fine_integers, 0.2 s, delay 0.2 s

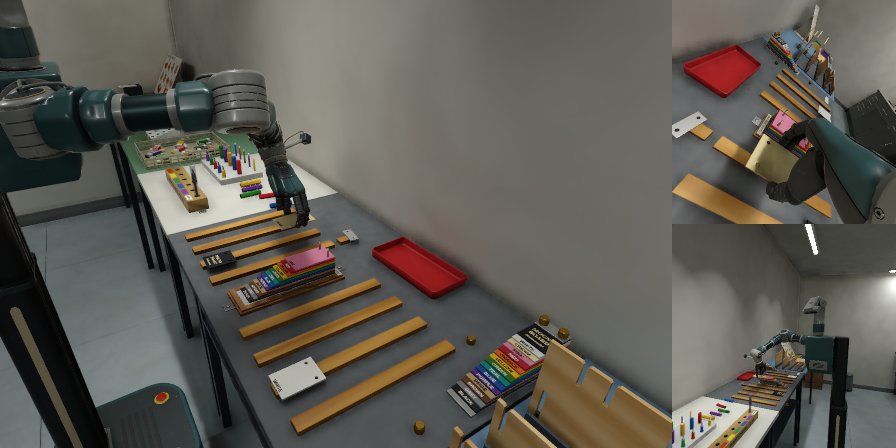R 528 -178 114, 0 -1 -100, 0 -100 1, 56, tips 15 11 125, 24 82 126, 6 82 126, -10 41 63, -21 39 57. Base. Camera 119 -1028 598, 47 75 -47, 85 -53 0
52826,-17753,11397,31330,-68,31,5613,1516,1092,12469,2383,8216,12563,636,8194,12558,-959,4052,6340,-2127,3940,5720,0,0,0

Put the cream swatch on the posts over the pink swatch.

49755,-27077,11318,31287,-148,21,5292,1502,1254,12461,2381,8146,12561,638,8044,12540,-966,4059,6322,-2144,3933,5716,1,-4,0
